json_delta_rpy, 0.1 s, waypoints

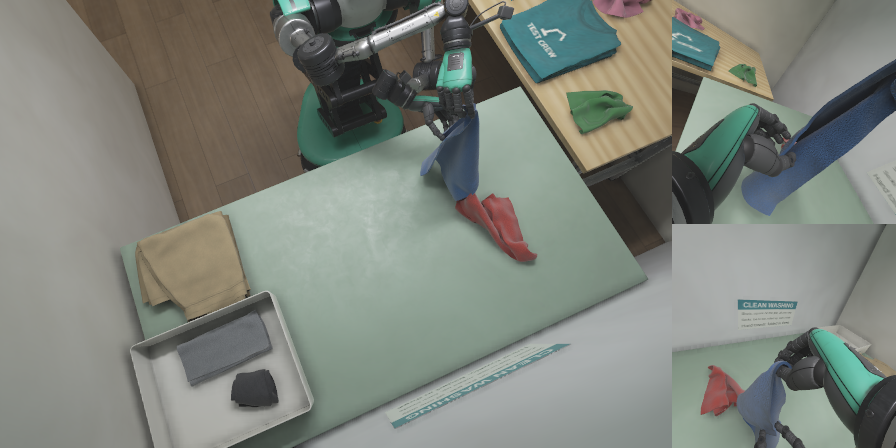R 620 53 374, 52 17 -84, 70 -65 30, 0, tips 18 46 122, 24 59 127, 4 53 124, -12 49 122, -27 51 109. L 585 63 201, 96 4 -29, 4 -100 2, 22, tips 15 -28 124, 21 -64 125, 4 -65 125, -13 -65 121, -28 -66 109. Base. Camera 997 -421 1206, -27 9 -96, 38 92 -2

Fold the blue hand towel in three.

{"right": {"position": {"x": 0.6, "y": 0.2, "z": 0.5}, "thumb": {"thumb_x": 1.4, "thumb_y": 26.2, "thumb_z": -15.3}, "index": {"index_x": -4.0, "index_y": -21.4, "index_z": -9.8}, "middle": {"middle_x": 0.8, "middle_y": -7.7, "middle_z": -4.0}, "ring": {"ring_x": 0.0, "ring_y": 1.4, "ring_z": 0.0}, "little": {"little_x": -0.2, "little_y": 1.3, "little_z": 0.0}}, "left": {"position": {"x": 1.1, "y": -0.4, "z": 0.4}, "grip": 0.18, "thumb": {"thumb_x": 0.0, "thumb_y": -3.0, "thumb_z": 0.1}, "index": {"index_x": 0.0, "index_y": 1.6, "index_z": -0.1}, "middle": {"middle_x": 0.0, "middle_y": 2.9, "middle_z": 0.0}, "ring": {"ring_x": 0.0, "ring_y": 3.3, "ring_z": 0.0}, "little": {"little_x": 0.5, "little_y": 2.7, "little_z": 0.0}}, "base": {"forward": -0.3, "left": 0.1, "turn_left": 0.0}}
